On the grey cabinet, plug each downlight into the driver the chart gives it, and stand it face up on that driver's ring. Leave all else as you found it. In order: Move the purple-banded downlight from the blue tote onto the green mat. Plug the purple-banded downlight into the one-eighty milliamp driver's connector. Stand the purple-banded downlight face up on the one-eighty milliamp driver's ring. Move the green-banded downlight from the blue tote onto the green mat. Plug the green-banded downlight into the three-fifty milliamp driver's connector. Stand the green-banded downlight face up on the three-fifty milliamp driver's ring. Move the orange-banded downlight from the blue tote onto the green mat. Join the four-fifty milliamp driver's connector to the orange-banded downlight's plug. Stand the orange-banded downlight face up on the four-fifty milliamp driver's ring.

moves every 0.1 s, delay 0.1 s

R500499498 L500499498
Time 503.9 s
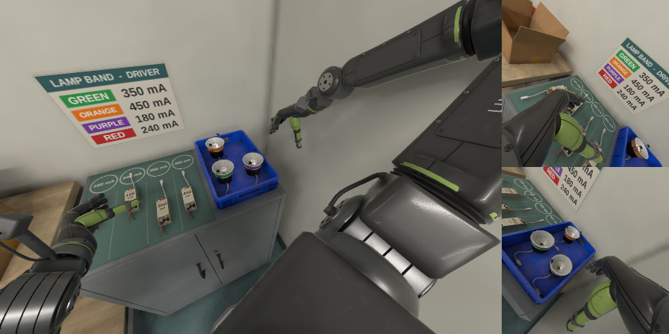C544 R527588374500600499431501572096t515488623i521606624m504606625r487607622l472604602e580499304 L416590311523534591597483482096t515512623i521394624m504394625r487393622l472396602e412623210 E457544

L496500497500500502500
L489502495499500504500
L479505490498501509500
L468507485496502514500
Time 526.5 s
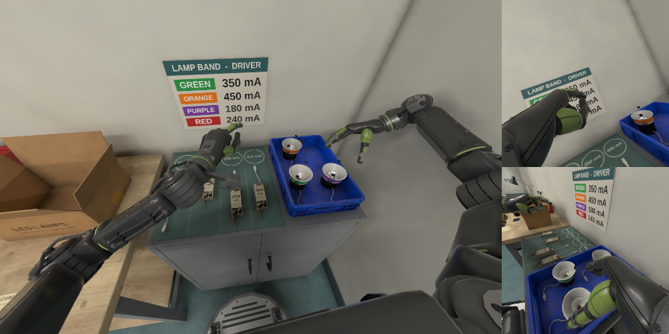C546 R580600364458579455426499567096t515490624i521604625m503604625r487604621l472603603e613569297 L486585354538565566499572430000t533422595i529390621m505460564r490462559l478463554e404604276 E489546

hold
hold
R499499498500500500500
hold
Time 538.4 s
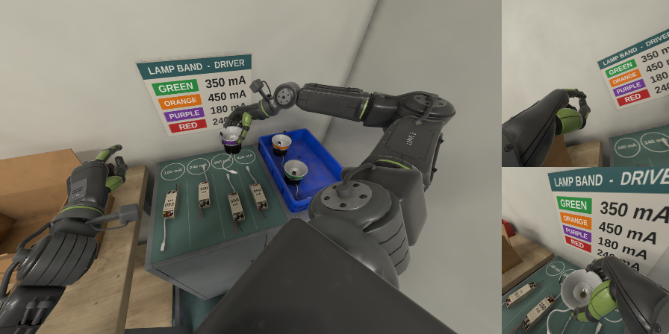C547 R481594375448579468448501585069t515505624i521590625m504587625r488586621l473586610e587553334 L417585323491565576540572443000t533422595i529390621m505460564r490462559l478463554e397604211 E453547

R495505507500519501500
R494505507500519500500
R494505507500519500500
R495506508501519500500
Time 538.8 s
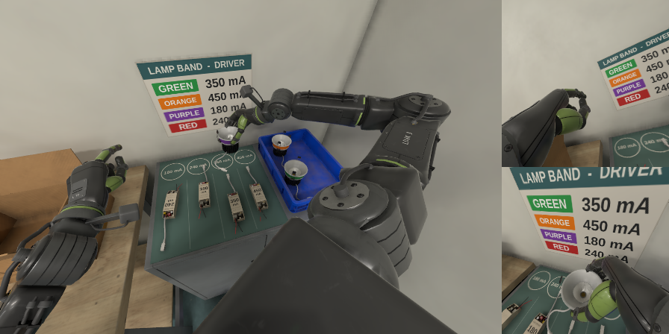C547 R479597379441579484474500596069t515505624i521590625m504587625r488586621l473586610e585555336 L417585323491565576540572443000t533422595i529390621m505460564r490462559l478463554e397604211 E453547

R495506508501519500500
R494505507500519500500
R494504507500519501500
R494504507500519501500
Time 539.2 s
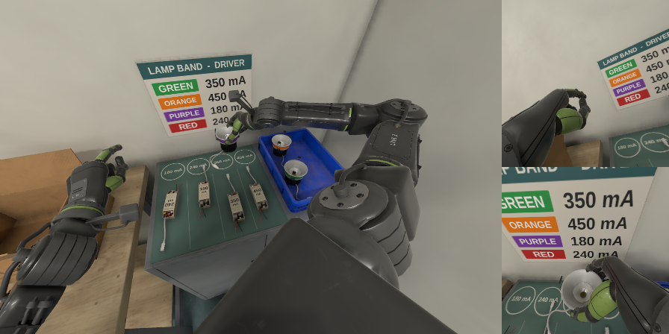C547 R476600383439579501502500600069t515505624i521590625m504587625r488586621l473586610e579561341 L417585323491565576540572443000t533422595i529390621m505460564r490462559l478463554e397604211 E453547

R494505507500518500500
R494506507500518500500
R494509507500519500500e472517513
R493513507500519500500e471518512
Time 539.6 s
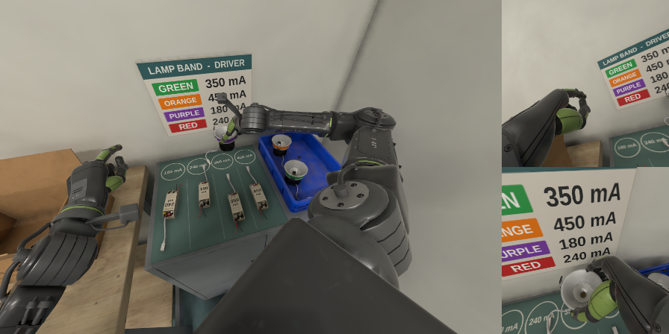C547 R474603388441579518529500596069t515505624i521590625m504587625r488586621l473586610e569569346 L417585323491565576540572443000t533422595i529390621m505460564r490462559l478463554e397604211 E453547

R493515508501518500500
R494521507500518500500
R494523506500517500500
R495522505500515500500
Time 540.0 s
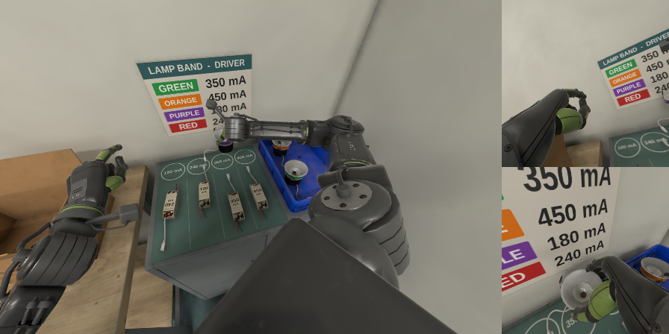C547 R471612392448579533554500584069t515505624i521590625m504587625r488586621l473586610e557578349 L417585323491565576540572443000t533422595i529390621m505460564r490462559l478463554e397604211 E453547

R496519504500512500500
R497514501500507500500
R499509500501503500500
R500505499
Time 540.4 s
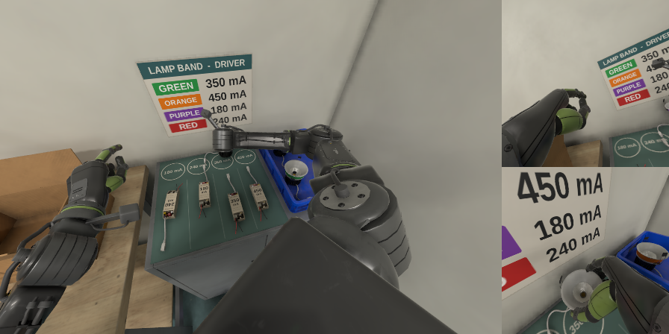C547 R470620395454578541566500575069t515505624i521590625m504587625r488586621l473586610e551583349 L418585323491565576540572443000t533422595i529390621m505460564r490462559l478463554e397604211 E453547

R500502499
R500500498
hold
hold
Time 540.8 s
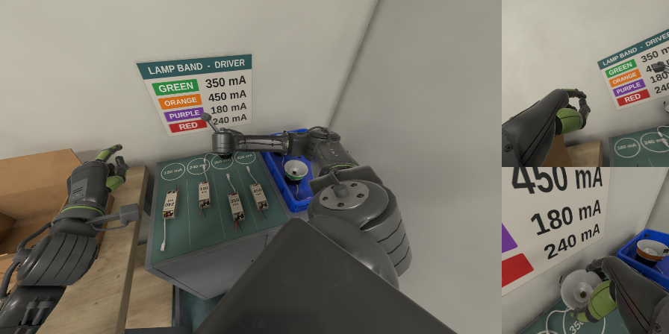C547 R470621395454578541566500575069t515505624i521590625m504587625r488586621l473586610e551584349 L418585323491565576540572443000t533422595i529390621m505460564r490462559l478463554e397604211 E453547

hold
R501499498
R501500498500501499500
R502500497
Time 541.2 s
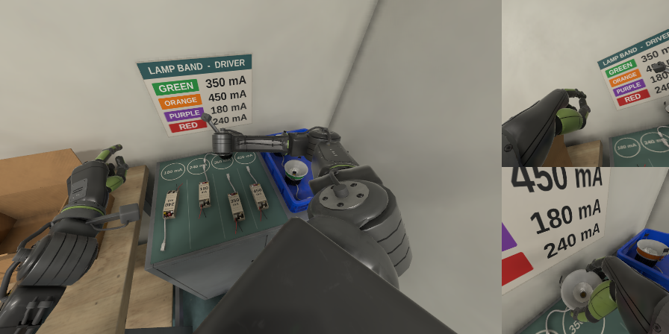C547 R470622394454579542567499574069t515505624i521590625m504587625r488586621l473586610e550584349 L418585323491565576540572443000t533422595i529390621m505460564r490462559l478463554e397604211 E453547

R502501497
R502501497
R501500497t502513500i499491500l499503499
Rt501504500i500497500m500499500l500501500
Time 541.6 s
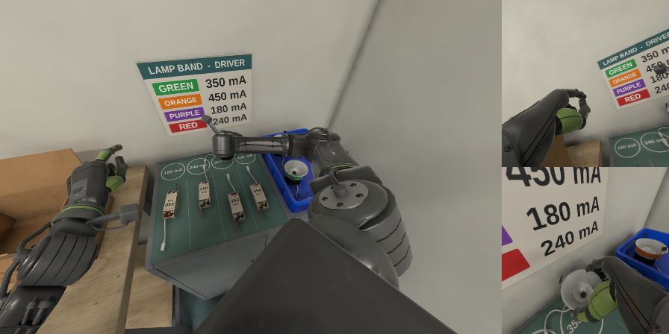C547 R471623394455579542567499574069t516505624i521590625m504588625r488586621l473586610e551585349 L418585323491565576540572443000t533422595i529390621m505460564r490462559l478463554e397604211 E453547

R500499498t500499500i500501500m500501500r500501500
Rt500497500i500503500m500503500r500504500l500503499
Rt500495500i500505500m500506500r500506500l500505499
Rt500488499i500513499m500515500r500517500l500510496
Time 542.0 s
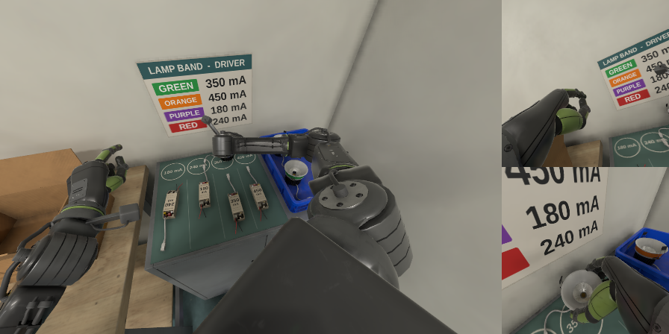C547 R471623394455579542567499574076t515501624i521594625m504591625r487589621l473589609e551585349 L418585323491565576540572443000t533422595i529390621m505460564r490462559l478463554e397604211 E453547

Rt500488499l500510496
Rt500492499i500505500m500508500
Rt500498500l499507497
Rl499505497
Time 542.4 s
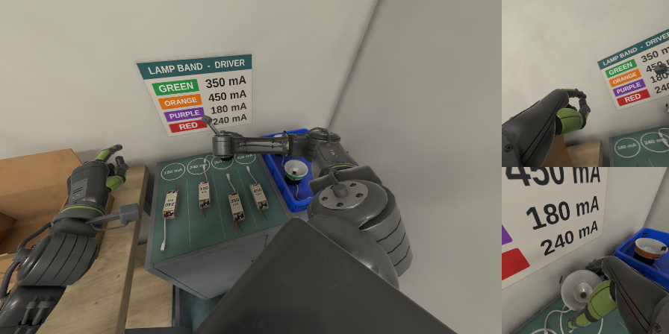C547 R471623394455579542567499574096t515490623i521604625m504603625r487604622l472598605e551585349 L418585323491565576540572443000t533422595i529390621m505460564r490462559l478463554e397604211 E453547

hold
hold
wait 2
R500498499
R500495499
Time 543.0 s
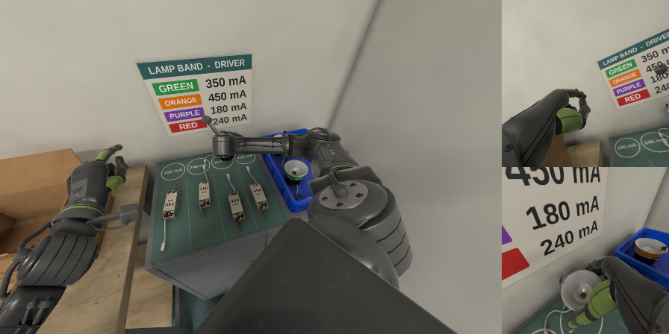C547 R471623394455579542567499574096t515491624i521603625m504603625r487604621l473599605e551585349 L418585323491565576540572443000t533422595i529390621m505460564r490462559l478463554e397604211 E453547

R500492498
R501486498
R502480497
R503474496e502487504
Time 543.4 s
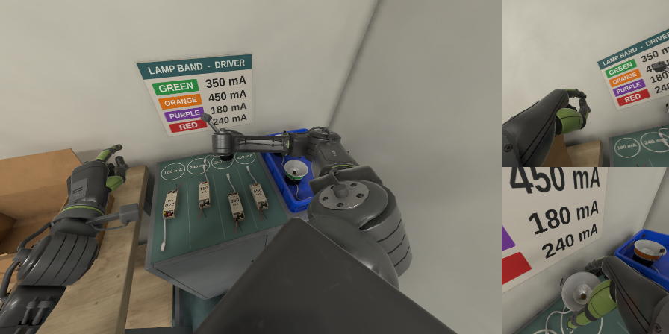C547 R471619394455579542567499574096t515491624i521603625m504603625r487604621l473599605e551583349 L418585323491565576540572443000t533422595i529390621m505460564r490462559l478463554e397604211 E453547

R504469494e503486504
R505468493
R506471493
R505478494
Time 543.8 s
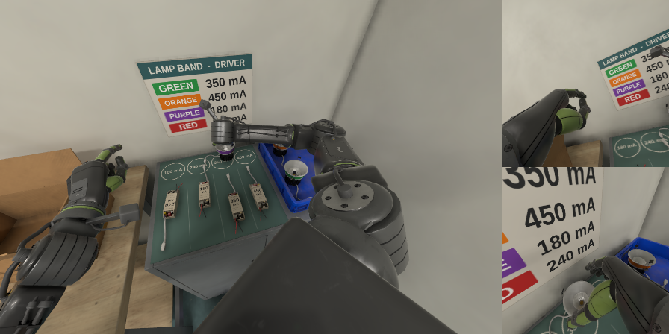C547 R473606392455579542567499574096t515491624i521603625m504603625r487604621l473599605e553578350 L418585323491565576540572443000t533422595i529390621m505460564r490462559l478463554e397604211 E453547

R503486496
R501492498
hold
hold
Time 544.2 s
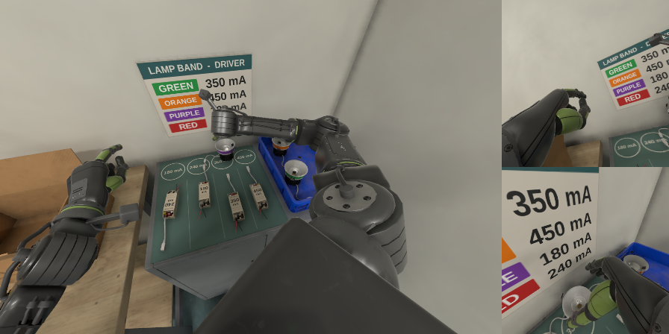C547 R474602391455579542567499574096t515491624i521603625m504603625r487604621l473599605e553577351 L417585323491565576540572443000t533422595i529390621m505460564r490462559l478463554e397604211 E453547

hold
hold
hold
R500500498
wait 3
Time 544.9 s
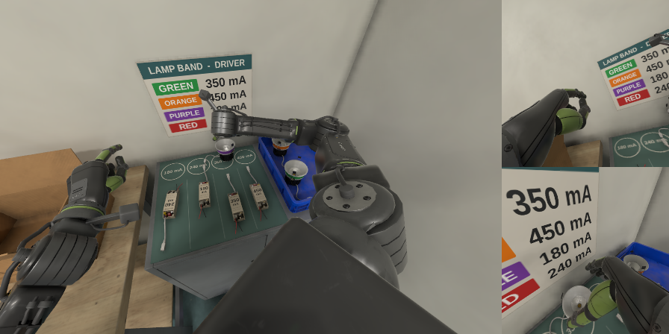C547 R474602391455579542567499574096t515491624i521603625m504603625r487604621l473599605e553577351 L418585323491565576540572443000t533422595i529390621m505460564r490462559l478463554e397604211 E453547

Rm500499500
Rt500499500i499501500m500484499r500492501l500502499
Rt500498499i496502499m500455484r500464495l501483504
Rt500498499i495502499m501448465r501444473l505452495
Rt500498499i496501499m502461454r503449449l507441468
Rm502484466r500473455l504461452
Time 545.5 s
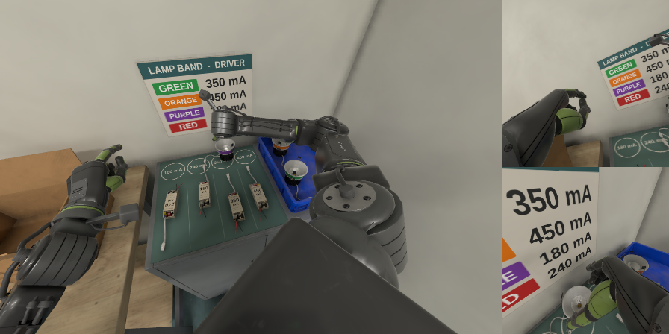C547 R474602391455579542567499574072t515489623i516604624m505548591r489547595l477550599e553577351 L418585323491565576540572443000t533422595i529390621m505460564r490462559l478463554e397604211 E453547

Rt500499500r501493476l501489464
Rm500499495l500501483
Rr501500498l500501496
Rt500511502i499494501r500501495l501500497
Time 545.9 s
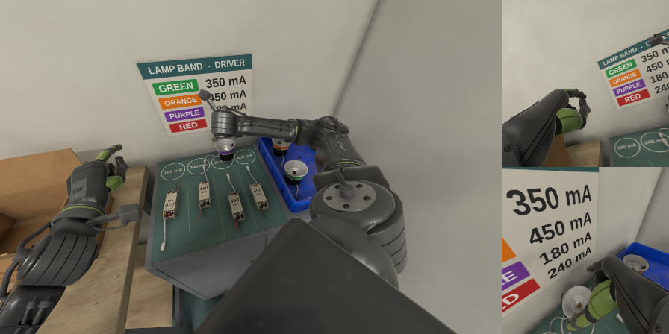C547 R474602391455579542567499574070t515488623i516602625m506544575r490540571l478539562e553577351 L418585323491565576540572443000t533422595i529390621m505460564r490462559l478463554e397604211 E453547

R500499498500498499500t500517500i499488500 L502499499499500500500
R498499498501495498500t500515498r500500497 L504500501498501499500
R496499499502492497500t500511493i500495498 L507502503496502499500
R495500499503489496500t500511487i500493488 L509504505494502499500
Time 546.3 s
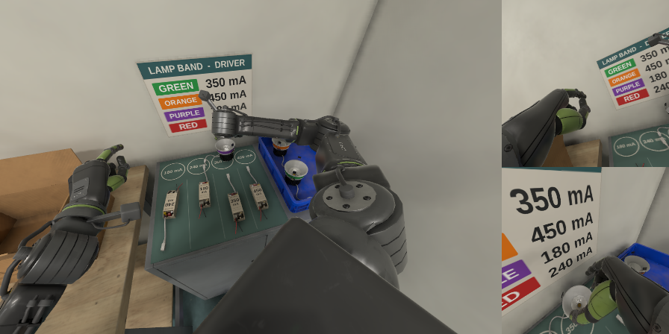C547 R473602391454579540563497578047t515504623i515590626m506544575r490540566l479539560e554576350 L419585324493566574540570441000t533422595i529390621m505460564r490462559l478463554e397603213 E453547

R493500498503486494500t500510485i501489482 L512506506492502498500
R492500498504484493500t501512489i501490484 L514508508491503498500
R492500499504483493500t501512494i501491492 L514508508491504498500
R491501499504482493500t501508498i502489498 L514507508491504498500
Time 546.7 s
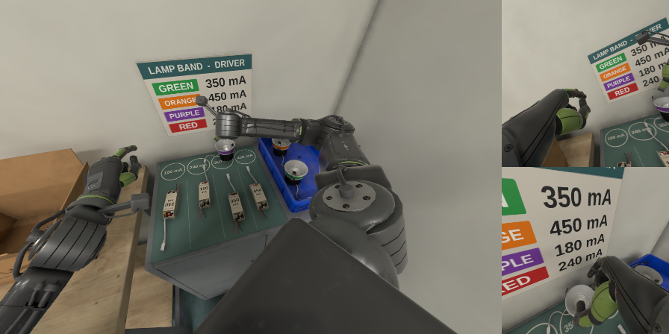C547 R470603390453582533541487590025t516520607i516576608m506544575r490540566l479539560e558575350 L425589328498576565539560430000t533422595i529390621m505460564r490462559l478463554e397600220 E453547

R491500498504482493500i501490500 L513507508491503498500
R492500498504482494500t500499500i500495500 L514508508491503497500
R492501498504483494500t500499500i500497500 L514508508491503497500e503490518
R492501498504483493500 L514508508491503498500
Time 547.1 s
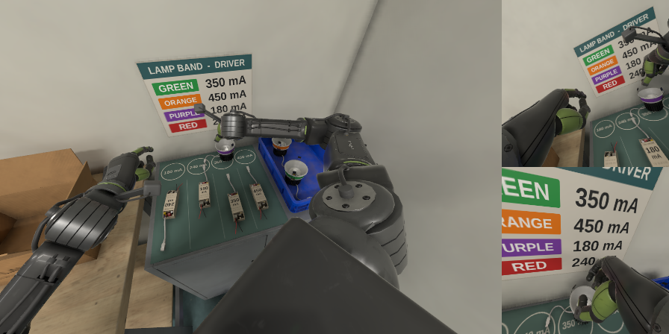C547 R466604390454585526518480596017t517524606i517568608m506543574r490540566l479539560e561573349 L430593331504583555538550422000t533422595i529390621m505460564r490462559l478463554e398597228 E453547

R491500498504483493500t500503500 L514507509491503498500
R491500499504483493500t501504500 L514508509491503498500
R491500499504483494500t500501500 L514508508491503498500
R491500498504482494500t500502499i500496499m500500499r500500499l500500499 L513508508491503498500
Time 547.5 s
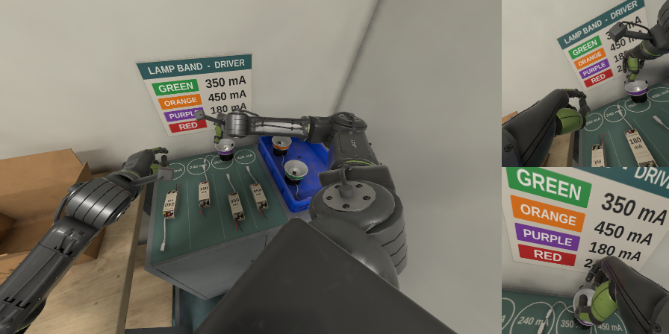C547 R462605389457588520490474596014t517526606i517566607m506543574r490540566l479539560e563572348 L436597335509590543536537414000t533422595i529390621m505460564r490462559l478463554e401593236 E453547

R491500498504482493500t500502500i500499500m501500500r499500500 L514507509492504498500
R491500498504483493500t500503499i500497499m500500499r500500499e498493502 L514508509492504497500
R490500498504483493500t501501501i500502501m500500501r500500501 L514508508491503497500
R491500498505483494500l500500501 L513508508491503498500
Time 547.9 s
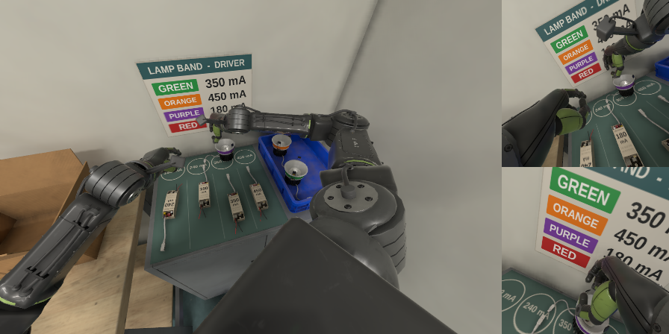C547 R458606389462591514463471588011t517528606i518564607m506543574r490540566l479539559e562569349 L442602339515594530533524408000t533422595i529390621m505460564r490462559l478463554e405591243 E453547

R491501497504483494500t500500501 L512510509492503498500
R491500498504483493500 L510513510494502498500
R490500498504482493500 L507517512496501499500e510497511
R490500498504482493500 L504521513497501500500e507494509
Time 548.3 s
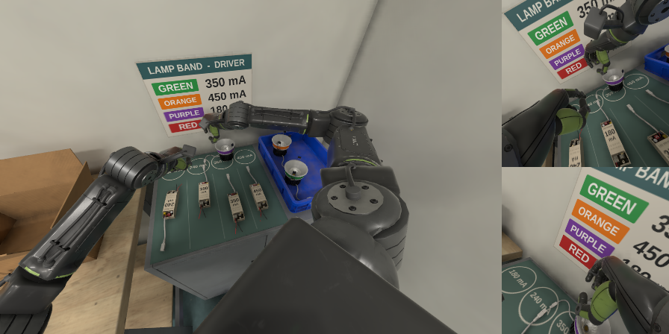C547 R454607388469594510436471571011t517528607i518566608m506543575r490540567l478539560e560569350 L448609344518597518530512405000t533422595i529390621m505460564r490462559l478463554e410589248 E453547

R491500498504483493500 L501524514e503491508
R491500497505483493500 L499526514e501489507
R491501497505483493500 L498526514e502488508
R491500498504483493500 L498525514e505489509
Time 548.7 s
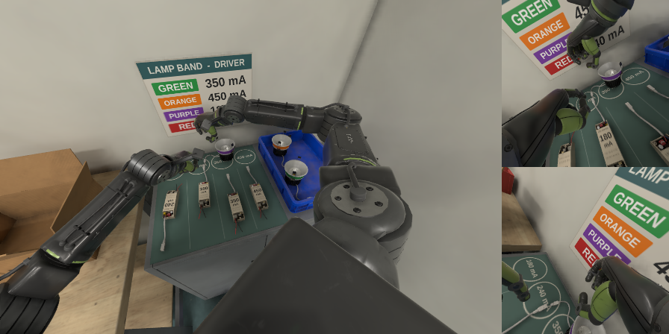C547 R451608388475596509419474552011t517528607i518566608m506543575r490540567l478539560e556567351 L448619350518597516529510405000t533422595i529390621m505460564r490462559l478463554e411584252 E453547

R490501497504482493500 L498523513e507491510
R491501497504482493500 L498520511e508494509
R492504497504483493500 L499517509e508495508
R492507498504485494500 L499513507e509498507
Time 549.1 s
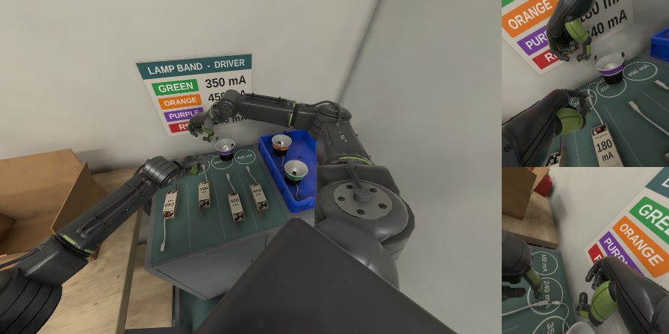C547 R447609387484598509405482525011t517528607i518566608m506543575r490540567l478539560e549567353 L447630357518597516529510405000t533422595i529390621m505460564r490462559l478463554e413581255 E453547

R494514498504486495500 L499508505e508501505
R496521498503487495500 L500506502
R499528497503489495500 L500503500
R500530498503490496500 L500500499
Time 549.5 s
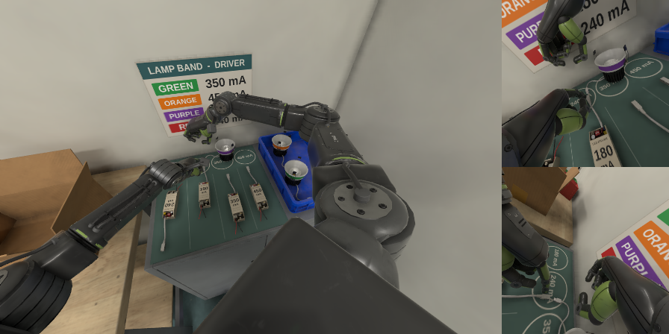C547 R445617387488599511401488507011t517528607i518566608m506543575r490540567l478539560e544571353 L447633359519597516529510405000t533422595i529390621m505460564r490462559l478463554e415582256 E453547

R500531498502491496500 L500499499
R500529498502493497500
R499525498502495498500
R500520498501496499500
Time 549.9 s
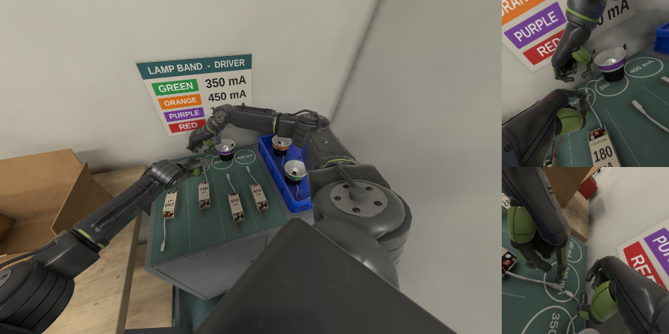C547 R445631387492599512400493495011t517528607i518566608m506543575r490540567l478539560e540576353 L447633359518597516529510405000t533422595i529390621m505460564r490462559l478463554e416582256 E453547

R500513498
R500508498
R500504498
R501501498
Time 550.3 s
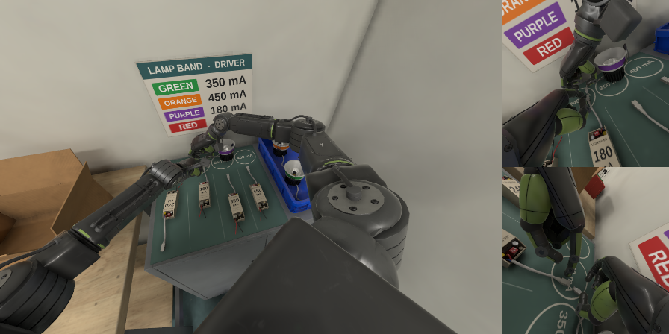C547 R445636387492599512401493492011t517528607i518566608m506543575r490540567l478539560e539578352 L447633359518597516529510405000t533422595i529390621m505460564r490462559l478463554e416582256 E453547

hold
hold
hold
R499501499501500499500 L501501499
R499503500501501499500 L502503501
